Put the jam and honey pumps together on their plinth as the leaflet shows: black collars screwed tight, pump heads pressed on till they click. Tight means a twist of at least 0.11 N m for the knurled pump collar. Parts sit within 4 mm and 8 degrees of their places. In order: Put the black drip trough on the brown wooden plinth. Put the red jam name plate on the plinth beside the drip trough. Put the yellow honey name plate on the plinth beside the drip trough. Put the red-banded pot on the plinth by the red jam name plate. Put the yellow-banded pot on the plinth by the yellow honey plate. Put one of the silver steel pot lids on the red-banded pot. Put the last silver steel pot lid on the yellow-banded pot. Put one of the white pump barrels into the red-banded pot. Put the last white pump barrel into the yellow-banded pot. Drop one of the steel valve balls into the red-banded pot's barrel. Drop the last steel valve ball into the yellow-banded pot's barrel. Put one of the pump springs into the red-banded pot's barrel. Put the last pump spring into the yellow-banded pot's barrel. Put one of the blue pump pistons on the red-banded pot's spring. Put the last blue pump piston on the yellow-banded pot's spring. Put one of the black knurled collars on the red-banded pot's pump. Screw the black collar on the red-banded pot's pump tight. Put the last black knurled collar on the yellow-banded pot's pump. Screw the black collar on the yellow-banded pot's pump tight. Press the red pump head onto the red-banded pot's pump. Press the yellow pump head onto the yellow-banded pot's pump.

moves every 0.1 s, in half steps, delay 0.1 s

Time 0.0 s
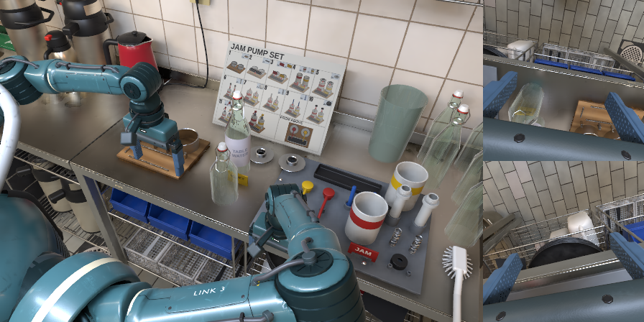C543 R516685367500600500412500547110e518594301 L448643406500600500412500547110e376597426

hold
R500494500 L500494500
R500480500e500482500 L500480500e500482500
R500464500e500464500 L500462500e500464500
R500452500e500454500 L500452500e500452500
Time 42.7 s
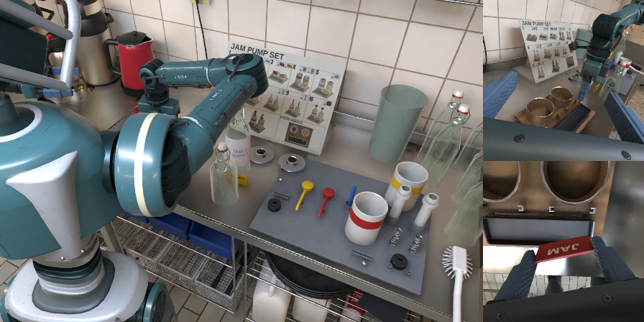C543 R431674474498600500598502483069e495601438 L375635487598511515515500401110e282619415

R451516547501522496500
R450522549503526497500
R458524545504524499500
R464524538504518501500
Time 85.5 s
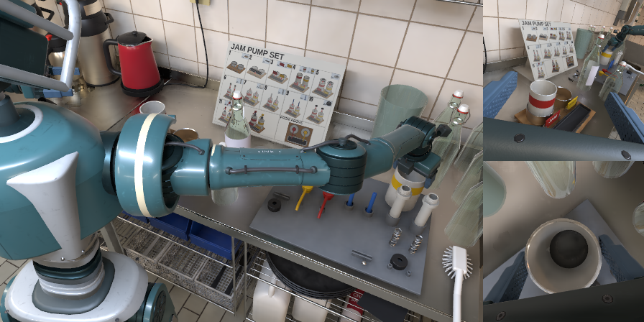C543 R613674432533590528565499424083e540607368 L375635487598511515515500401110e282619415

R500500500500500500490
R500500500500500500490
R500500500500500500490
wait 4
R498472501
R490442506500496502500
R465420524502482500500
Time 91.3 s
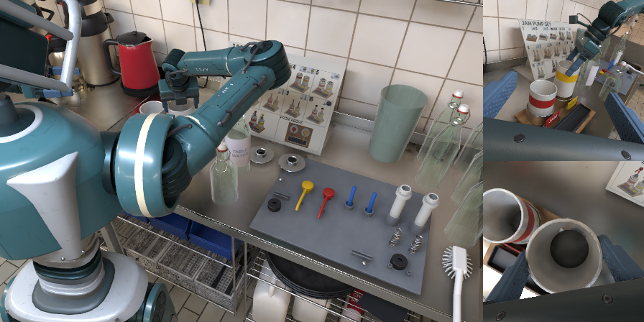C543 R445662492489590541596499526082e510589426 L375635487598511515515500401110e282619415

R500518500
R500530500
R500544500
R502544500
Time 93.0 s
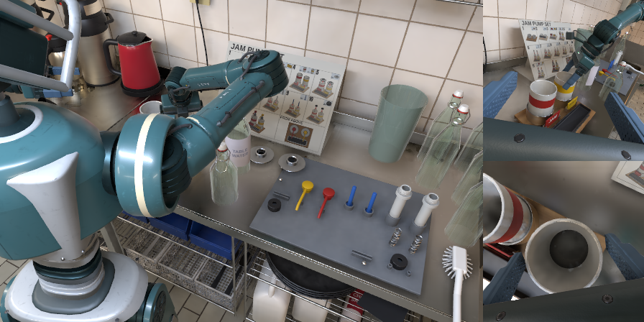C543 R445672492489590542596499527099e510594428 L375635487598511515515500401110e282619415

R528414505495496495500
R560416509490494491496
R597438514484498492500
R622466516477506492492
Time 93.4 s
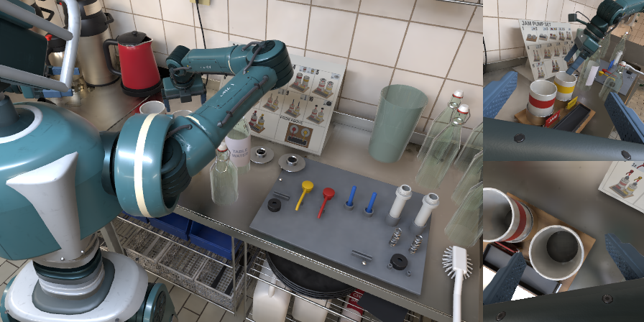C543 R454656493493592537596496529095e514587422 L375635487598510515515500401110e282619415

R622490514478516497500e521504481
R609502511481522501496e516504485
R585508507485522502500
R569510505489524503490
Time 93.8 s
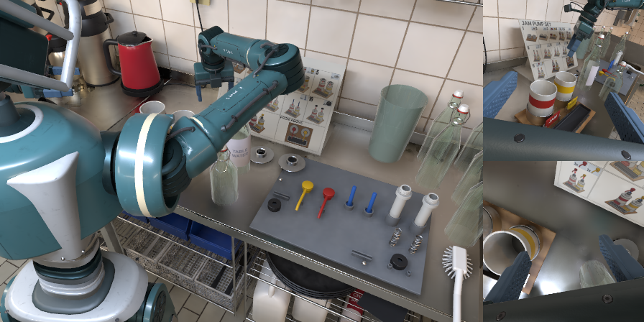C543 R478653497498597524598498518085e518588419 L375635487598511515515500401110e282619415

R582518500487536503500
R609524492485550502492
R612528483485556500500
R595530474488556497497
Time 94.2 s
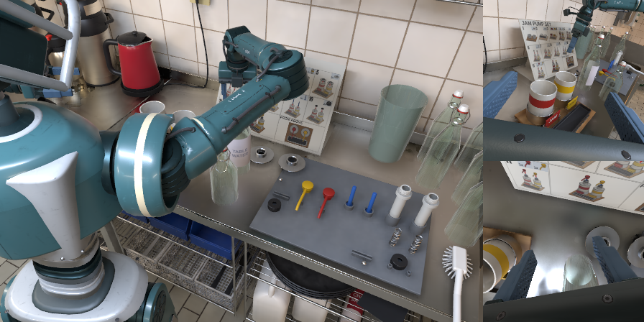C543 R498657497501599514599500489068e521592417 L375635487598511515515500401110e282619415

R573526473491548496500
R559524469493540496495
R569536455492532498500
R581548440492526500500e530514462
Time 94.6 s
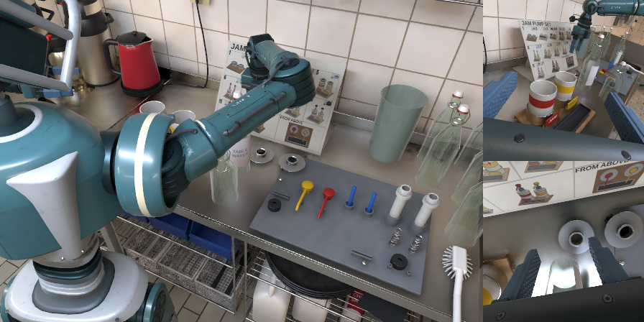C543 R513663491506600507590497457060e524594412 L375635487598510515515500401110e282619415

R570546441494512500500
R549536453497496503500
R541538451497484505500
R544544447499480506500
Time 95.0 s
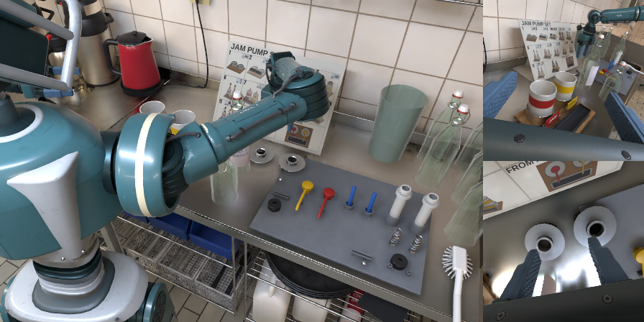C543 R527672479505600502588497452060e530598404 L375635487598511515515500401110e282619415

R544544447499482506500
R540538454499488504500e519528464
R523522473500494502500
R509510490
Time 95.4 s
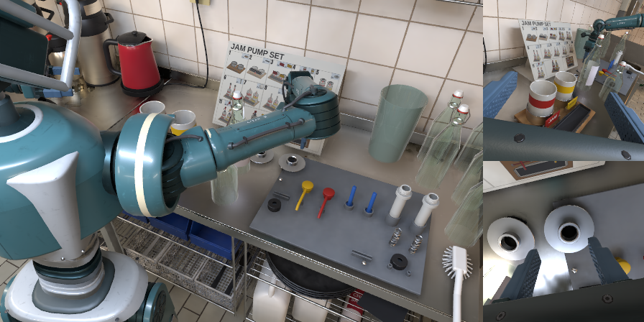C543 R535681469501600501593499462060e534602396 L375635487598511515515500401110e282619415

hold
hold
hold
hold
R500522502
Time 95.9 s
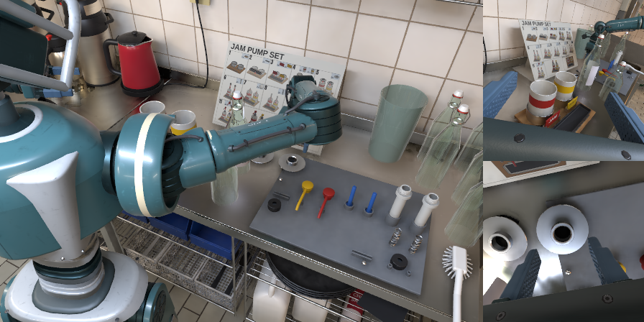C543 R536681469501600501593499463060e534602396 L375635487598511515515500401110e282619415

R500546502
R500556500
R500548502500498498500
R500542500
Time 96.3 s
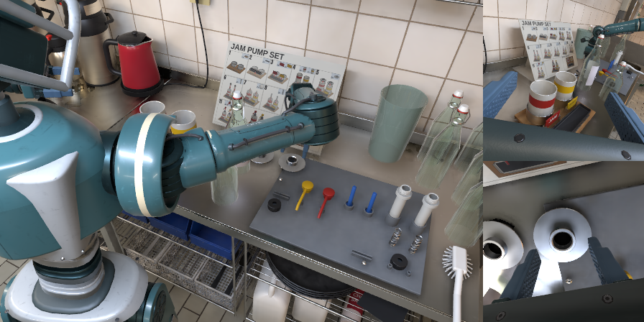C543 R535690469501600501593500463060e533606399 L375635487598511515515500401110e282619415

R500536500
R500522500
hold
hold
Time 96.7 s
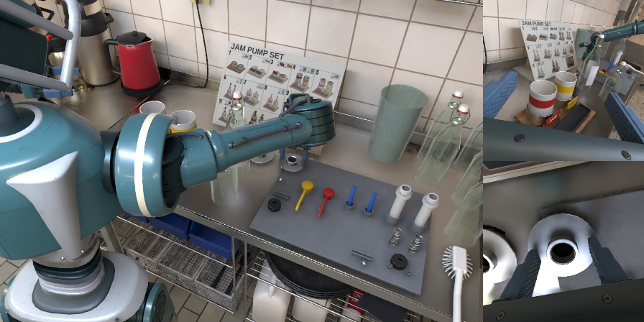C543 R535696469501600501593499464060e532607400 L375635487598511515515500401110e282619415

R500500500500500500460
R500500500500500500460
R500500500500500500460
R500500500500500500460
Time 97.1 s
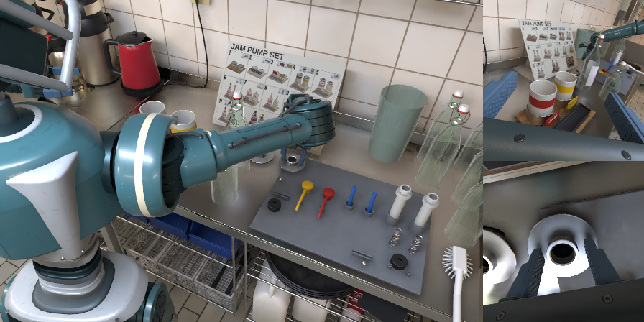C543 R535696470501600501593499464041e532607400 L375635487598511515515500401110e282619415

R502500500500500500462
hold
R500500500
hold
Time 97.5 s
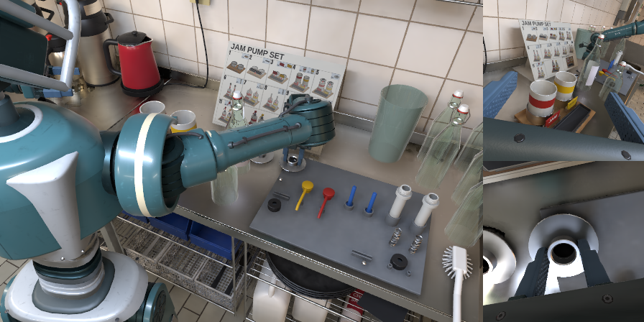C543 R535696470501600501593499464037e532608401 L375635487598511515515500401110e282619415

hold
R498470500
R492438506
R475414525500496502500
R455408547500490502500
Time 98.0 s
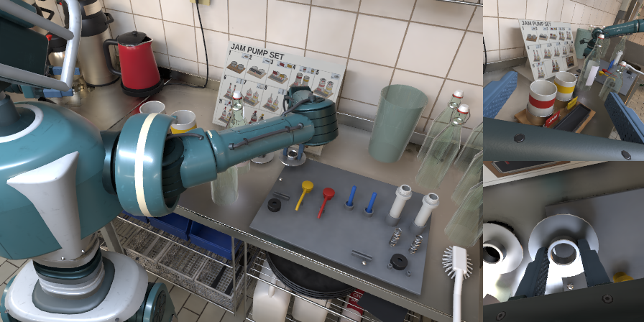C543 R535688470502600502593499464037e533605399 L375635487598511515515500401110e282619415

R433412568500486502500e473466549
R421422577500484502500e462464563
R413432575500484502500
R413444567500486500500
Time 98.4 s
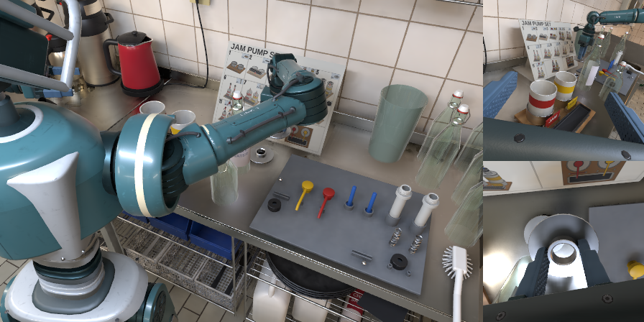C543 R520670484500600501596500473037e528599407 L375635487598511515515500401110e282619415

R428462550500488500500
R444476535500492500500
R441482531502492500500
R421480534500490498500
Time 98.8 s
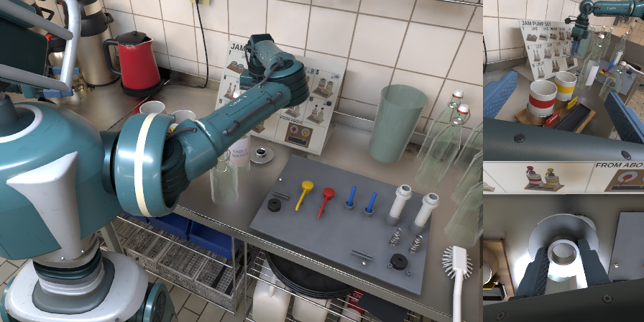C543 R504662494501600501598500482037e519595420 L375635487598511515515500401110e282619415

R396480536500488498500
R380482534500490500500
R383488524500490500500
R397494515500492500500
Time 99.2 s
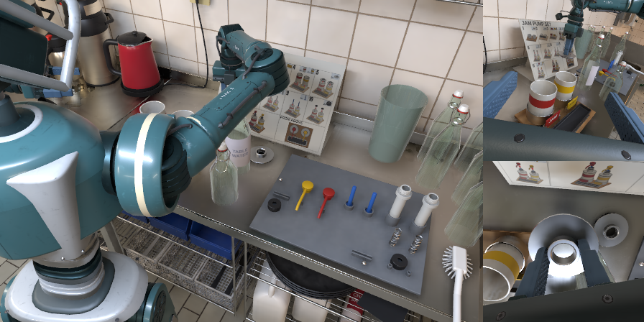C543 R481659501502600501599499489037e508593429 L375635487598511515515500401110e282619415

R419498509501494502500e463492524
R433498506501496502500
R418496506501494502500
R388498509500490502500
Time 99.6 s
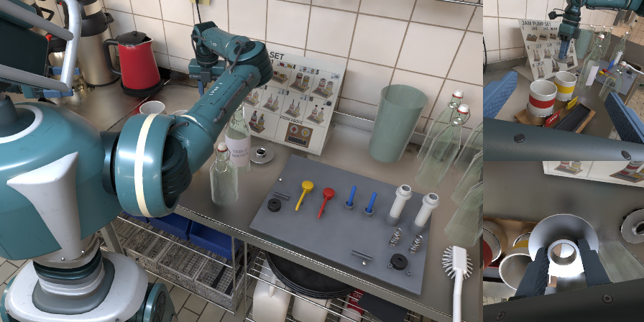C543 R464659502500600502600500494037e499592434 L375635487598511515515500401110e282619415

R374500510500488500500
R380502509500488500500
R408500506500490500500
R433502504500492500500
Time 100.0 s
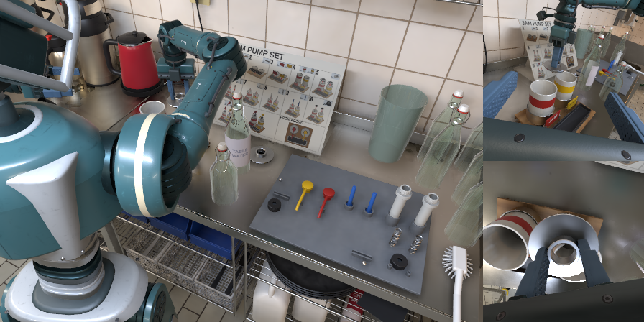C543 R440659503500600501600500502037e484593441 L375635487598511515515500401110e282619415

R433506504500490500500
R419510504500488498500
R417514504500490498500
R432518501
